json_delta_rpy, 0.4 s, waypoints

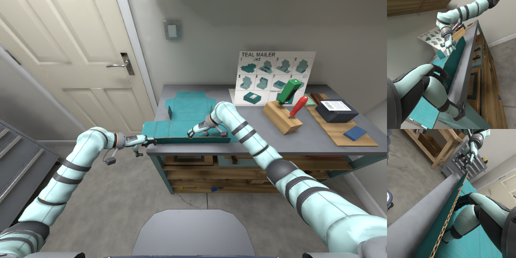R 485 -25 14, 1 1 -100, 2 100 1, 68, tips 12 -1 104, 18 80 105, 3 79 105. L 405 199 40, -3 -30 -95, -61 76 -22, 39, tips 12 -4 96, 12 -75 97, 5 -37 63. Base. Head 0 46. Camera 115 1 545, 63 0 -78, 0 -100 0

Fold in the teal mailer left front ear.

{"right": {"position": {"x": -1.1, "y": -1.0, "z": -8.7}, "rotation": {"roll": -0.7, "pitch": 0.4, "yaw": 0.2}, "grip": 0.84, "thumb": {"thumb_x": 1.3, "thumb_y": 0.8, "thumb_z": 1.0}, "index": {"index_x": 0.1, "index_y": -0.4, "index_z": 0.0}, "middle": {"middle_x": 1.9, "middle_y": 1.8, "middle_z": 1.9}}, "left": {"position": {"x": 19.1, "y": -1.3, "z": -1.1}, "rotation": {"roll": 0.0, "pitch": 0.1, "yaw": 3.0}, "grip": 0.49, "thumb": {"thumb_x": -0.5, "thumb_y": 0.7, "thumb_z": 0.7}, "middle": {"middle_x": 0.0, "middle_y": 0.0, "middle_z": 0.3}}, "head": {"pan": 0.1, "tilt": 0.0}}
